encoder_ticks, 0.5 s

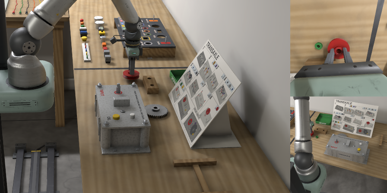R joints -18 40 13 106 -15 35 40, 488 233 50, 1 0 -100, 0 100 0, 29. Torso joints 576. Camera 173 -1766 957, 17 87 -46, 99 -16 6
1848,2499,2196,3259,1877,2450,2502,29,576

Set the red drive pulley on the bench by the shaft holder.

1837,2526,2187,3251,1871,2428,2510,45,576
